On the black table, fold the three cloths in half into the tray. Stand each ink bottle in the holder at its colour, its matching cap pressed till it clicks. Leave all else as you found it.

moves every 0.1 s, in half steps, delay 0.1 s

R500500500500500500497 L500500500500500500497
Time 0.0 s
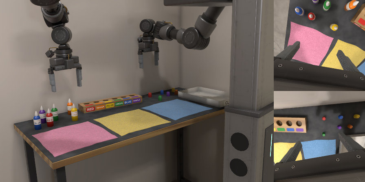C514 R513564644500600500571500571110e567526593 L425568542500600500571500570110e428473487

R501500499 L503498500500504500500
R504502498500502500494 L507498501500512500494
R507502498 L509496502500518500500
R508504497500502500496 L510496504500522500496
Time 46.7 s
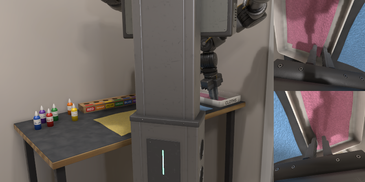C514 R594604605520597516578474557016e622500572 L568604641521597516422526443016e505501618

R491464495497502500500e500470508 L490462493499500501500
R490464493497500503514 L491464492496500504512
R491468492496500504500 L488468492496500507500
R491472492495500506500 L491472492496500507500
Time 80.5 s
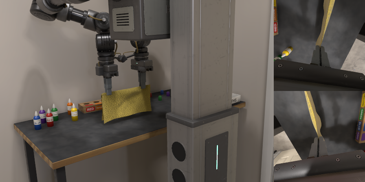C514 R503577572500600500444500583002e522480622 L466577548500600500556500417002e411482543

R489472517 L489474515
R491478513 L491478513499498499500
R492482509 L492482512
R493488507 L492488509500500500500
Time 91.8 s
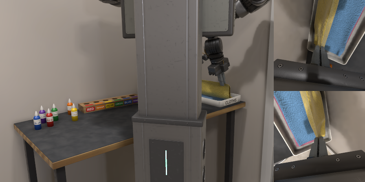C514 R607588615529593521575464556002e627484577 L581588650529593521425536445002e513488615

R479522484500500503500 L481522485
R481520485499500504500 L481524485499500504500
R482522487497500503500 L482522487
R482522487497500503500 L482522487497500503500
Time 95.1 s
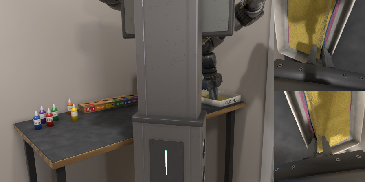C514 R594605606522596516577472557016e621498576 L569605641522596516423528443016e507500614

R490468491497500503500 L488466492497500506500
R488466489497500503506 L488466489496500504506
R487466488497500506500 L488464489497500503500
R485466489496500504514 L487466488497500503514
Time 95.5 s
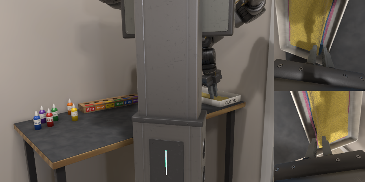C514 R593599604520597515578475558016e623494577 L567599640519597515422524442016e505495616

R488468489497500503500 L485468489497500503500
R488472492497500503500e500474506 L487472491497500503500
R493484493e500486503 L493482496497500503500
Re499494501
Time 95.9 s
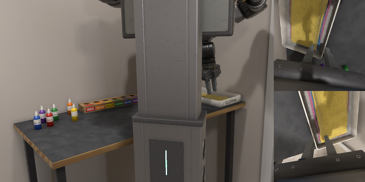C514 R590593602517598513579478558030e624489577 L564593637518598513422522442030e502490618

R500500500
hold
hold
R500500497500502500500 L497500494500494500500
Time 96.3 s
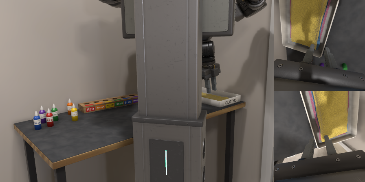C514 R589592602517598512579479558030e624488578 L564592638517598512421521442030e502489619

R501498496500502503500 L494498492499488499504
R503498494500502503500 L492498490497482497500
R503498494500504503500 L491498492497480497508
R500500494500504503500 L491500489497478497500
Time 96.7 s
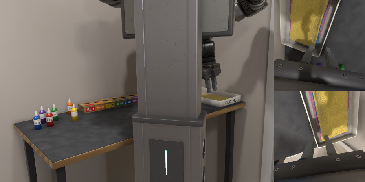C514 R590592601516598512580480557030e625488577 L563592636517598513426521436034e501489619

R501498493500504503500 L490498488497476497500
R500498492499504504500 L488498486497472497500
R501498490499504504500 L488496486497470497500
R502498491499504504500 L487498485494470497500e485504502
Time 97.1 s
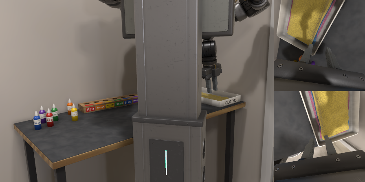C514 R590592600514598512582482555030e627488576 L560592634516598514439521423038e497491619

R502498491499504504500 L485498484494468497500e485502502
R501498490499506504500 L485498484496466496500e485504502
R502498489500506506500 L486498482496464496500
R502496489500506506500 L485498481493464496500
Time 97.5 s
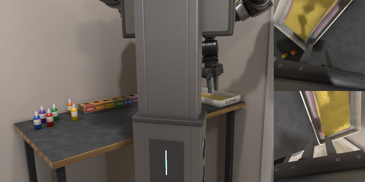C514 R590591598511599510584485552030e630488576 L558591631515598514459519411038e494492620

R502496489499506504500 L484496482493464496500
R502498489499506504500 L485496481496464496500
R502498489500504506500 L484498482496462496500
R502496489500504506500 L484498479494462497500
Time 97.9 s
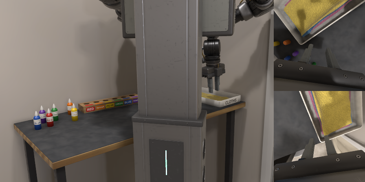C514 R591591596508599510587488548030e633489574 L554590627515598514484516403038e490494620

R502496489499506504500 L485498481493462496500
R504498490499506504500 L484498482496462496500
R501498490499506504500 L484498482496464496500
R501498490500506506500 L485496481496464496500e489504500
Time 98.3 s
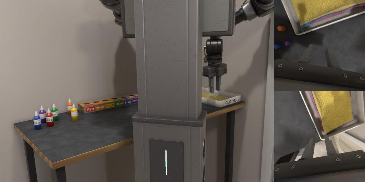C514 R591590594505599509589491545030e637489573 L551590623514598514513512402038e486497620

R502498489500506506500 L485498481493464496500
R504498490499504504500 L485498484494466497500
R502496491499504504500 L485498484496468496500
R501496490499506504500 L487498485496468496500
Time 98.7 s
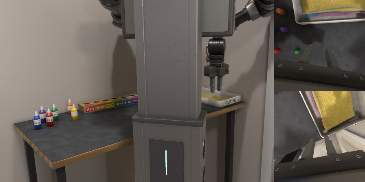C514 R592590592502600509591494542030e640489571 L548590620513598513537508408038e483498620

R501498490499506504500 L487498485494470497500
R501498493500504503500 L488496486496472499500
R503498494500504503500 L488498486497474497500
R501498493500504503500 L492498488497476497500
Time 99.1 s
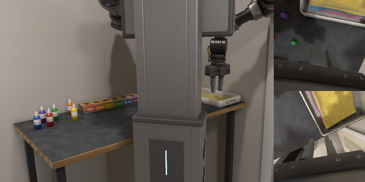C514 R592589590500600508592497538030e643489570 L545589617512598513557504418038e481500619

R501498493500502503500 L491500489497478497500
R501498493500502503500 L492498490497482497500
R501498496500502503500 L494498492497486497500
R501500499 L496498496499492499500
